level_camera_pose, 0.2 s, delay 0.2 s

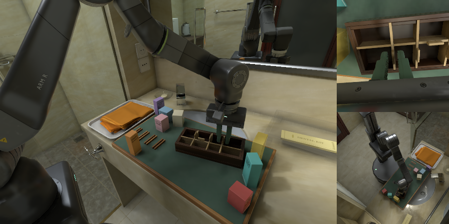R 150 387 432, 0 100 0, -90 0 44, 16. Camera 463, -5 52 85, 100 10 0
R537597358500600500410500544016

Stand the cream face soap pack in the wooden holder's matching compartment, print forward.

R533586363500600500403500526056
